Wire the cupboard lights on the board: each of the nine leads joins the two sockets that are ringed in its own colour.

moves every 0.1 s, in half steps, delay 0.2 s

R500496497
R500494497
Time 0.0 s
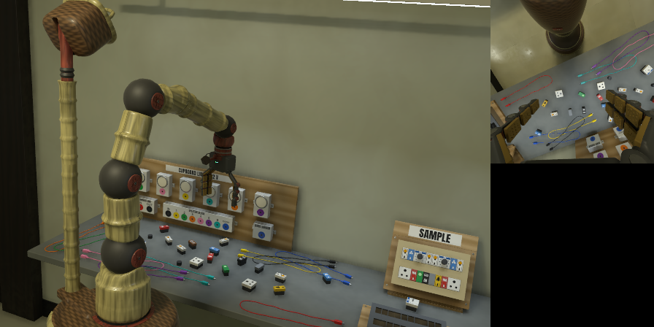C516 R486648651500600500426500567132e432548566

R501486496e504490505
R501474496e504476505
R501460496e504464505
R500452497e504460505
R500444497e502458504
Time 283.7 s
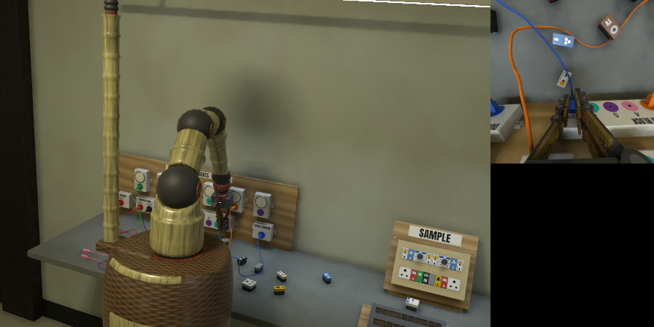C516 R488719756508597523406499535010e473578664

R501494496
hold
hold
hold
hold
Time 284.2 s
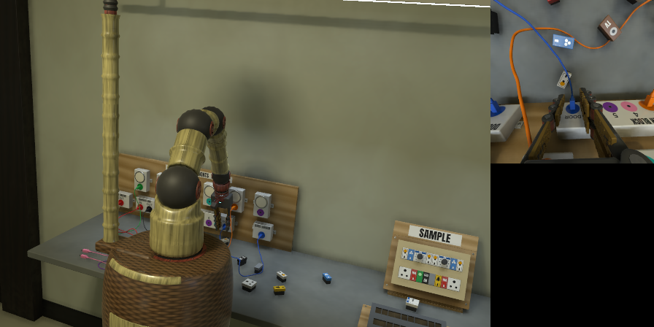C516 R488719755508597523406499535032e472578664

hold
R490466490500502500500
R477434484
R451408487
R427408485498502499500
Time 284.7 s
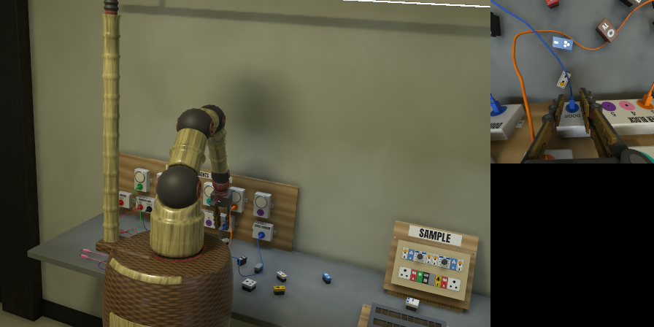C516 R487715755508597523406499535032e472577663

R410414477498508499500
R408428461497518500500
R419452431497532500500
R433476405499546502500
R449502387499558502500
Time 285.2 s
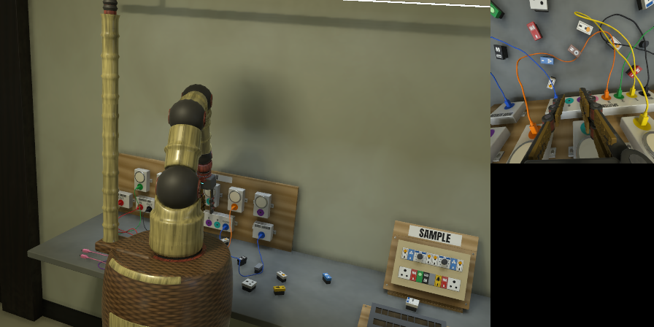C516 R466695748511597522410500544033e460558655

R461518380500566500500
R473534380498570499500
R479542382497572500500
R481540383497572500500
R481532383499572502500
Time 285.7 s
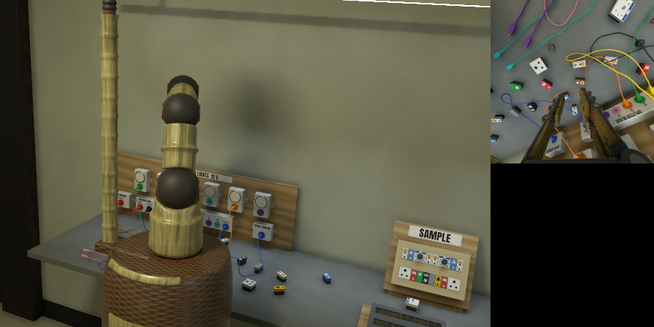C516 R455699718521597513447500585032e450550643

R479526379500566500500
R481524380500558500500
R482534391497546500500
R486542411499532502500
R491550441499516502500
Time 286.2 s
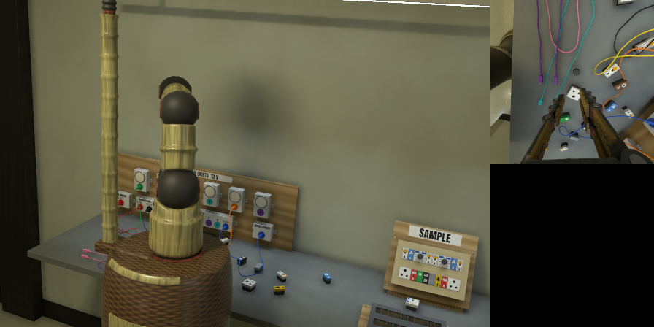C516 R449708688525597500503500600032e444551635

R496548468
R499530487
R500508493500500500500
hold
hold
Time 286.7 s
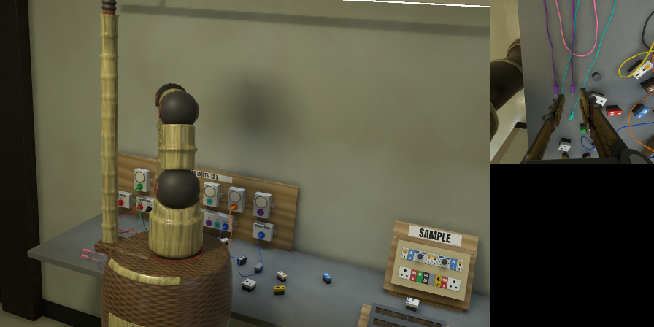C516 R448719678524597496513501599033e442557635

hold
hold
hold
hold
hold
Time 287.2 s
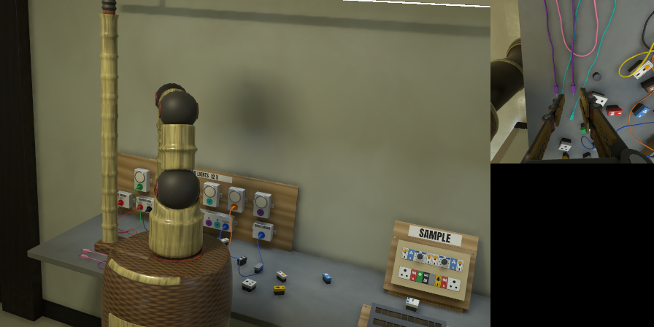C516 R447718677524597496513500599032e442557635

R503498500
hold
hold
hold
R503520500500500500490
R506546499
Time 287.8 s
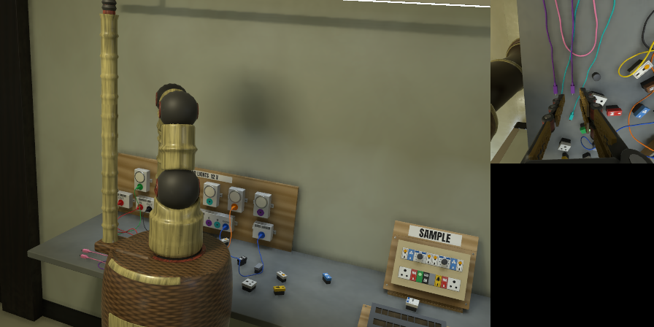C516 R448719677524597496513501599032e442557635

R505562496
R503562500502500501500
R501550498
R501534496
R501514496
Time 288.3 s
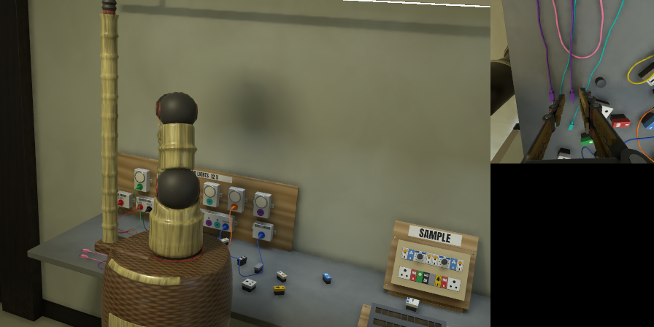C516 R448731678524597496513501599029e441567641

hold
R501502496500500500477
hold
hold
hold
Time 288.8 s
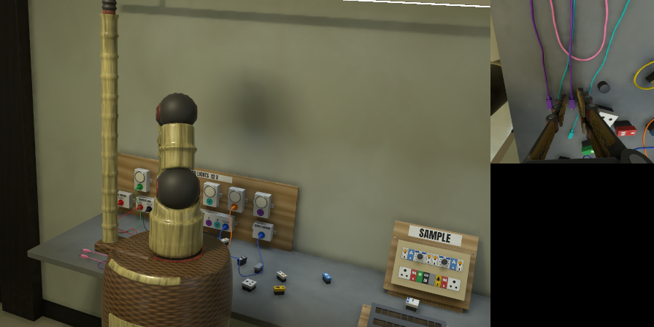C516 R448735678524597497514500599022e441571642

hold
hold
hold
hold
hold
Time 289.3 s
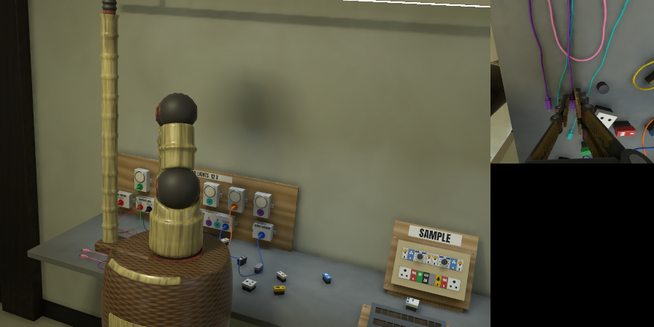C516 R448735679524597497514500599011e441571642

hold
hold
hold
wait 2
R499472502500500500500
R496442509500498500500
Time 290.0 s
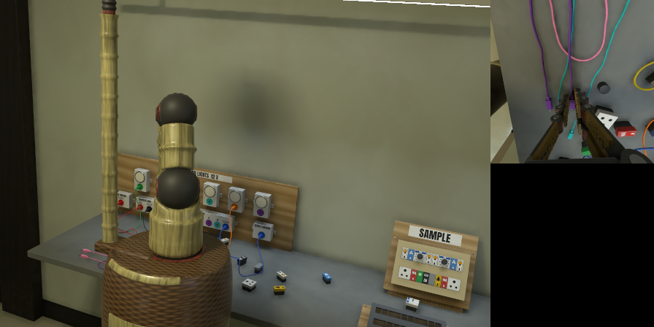C516 R448735678524597497514500599010e441571642

R487410528500490500500
R481394536500478500500
R475388551500462500500
R473390557498450499500
R472394563498440499500
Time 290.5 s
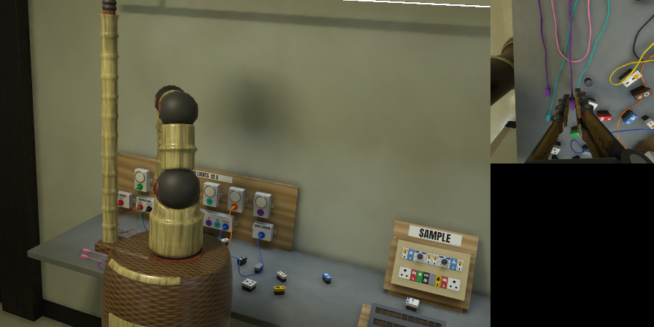C516 R445717684524597500502499600010e441559637

R469396567500434500500
R469398567500432500500
R472398566500430500500
R475394558500430500500
R477386550500432500500
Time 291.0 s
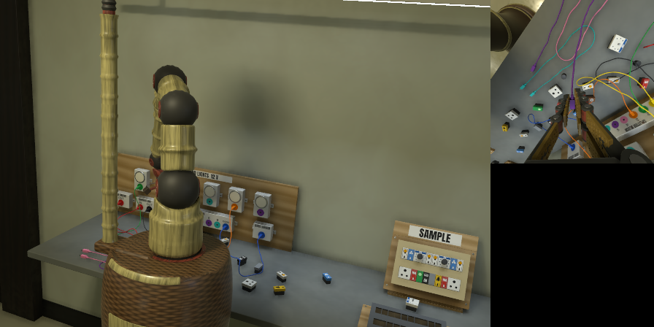C516 R437690702521597513448500585010e441542630

R481378533500438500500
R483374517500446500500
R486370499500458500500
R488368486500472500500
R491370471498486499500
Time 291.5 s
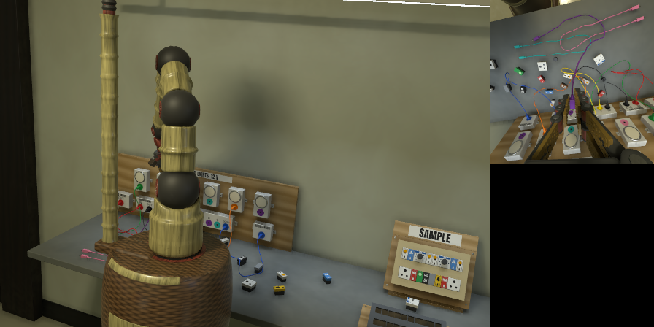C516 R431659711511597522411499545010e445526619

R492372460
R495378449
R498380442
R502384435
R503384431
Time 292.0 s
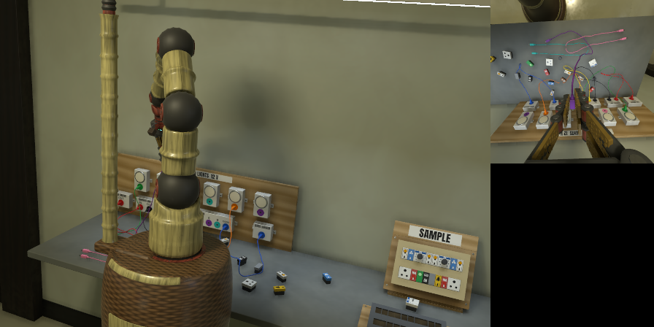C516 R429627702509597523407500536010e449513598

R504388426
R508388424
R513388428
R516386433
R523384438
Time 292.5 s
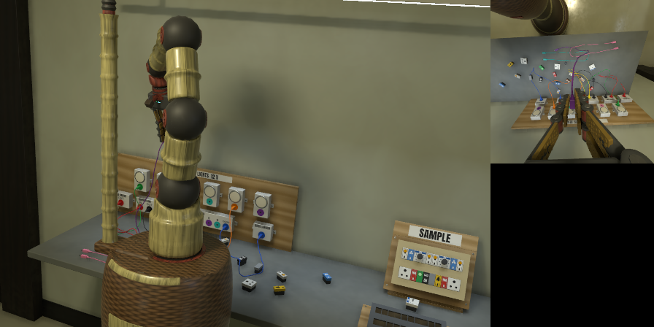C516 R430597684509597524407500536010e456505574

R530382445
R539380456
R548380468
R559382483
R567386496
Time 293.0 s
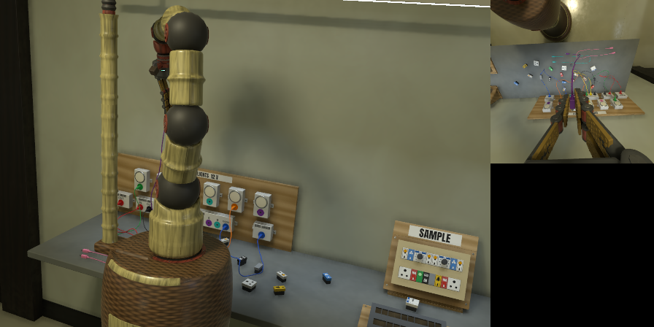C516 R437567670508597523407499536010e462503556

R577396513
R582406527
R580422536
R572438537
R558456532
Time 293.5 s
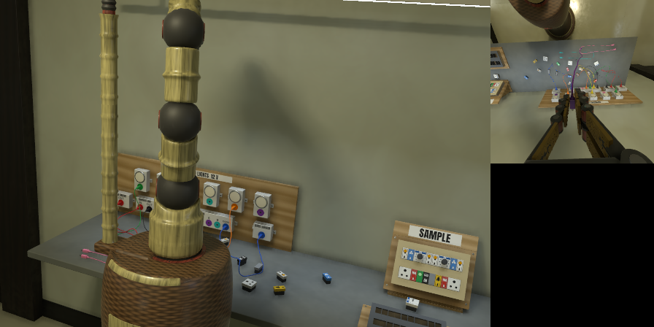C516 R455540673508597523406499535010e460501556

R544470524
R526482512
hold
hold
hold
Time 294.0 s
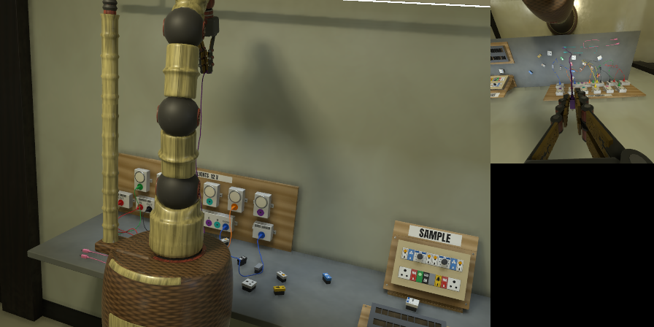C516 R466531680509597522407500536010e459500566

hold
hold
R506500499
hold
hold
